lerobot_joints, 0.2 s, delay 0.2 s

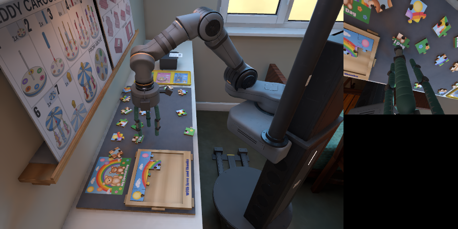R joints -33 -43 33 88 -18 70 -63, 285 476 47, -1 0 -100, 87 49 -1, 59. Torso joints 581. Base. Camera -301 779 633, 64 -46 -61, -58 -82 1
{"j1.pos": -32.9, "j2.pos": -43.1, "j3.pos": 32.6, "j4.pos": 88.2, "j5.pos": -18.3, "j6.pos": 69.9, "j7.pos": -62.9, "grip.pos": 46, "t1.pos": 580.9, "forward.pos": 0.0, "left.pos": 0.0, "turn_left.pos": 0.0}

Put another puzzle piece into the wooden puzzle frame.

{"j1.pos": -27.6, "j2.pos": -36.1, "j3.pos": 33.3, "j4.pos": 87.1, "j5.pos": -19.1, "j6.pos": 70.6, "j7.pos": -50.1, "grip.pos": 46, "t1.pos": 580.9, "forward.pos": -0.1, "left.pos": 0.1, "turn_left.pos": 0.0}
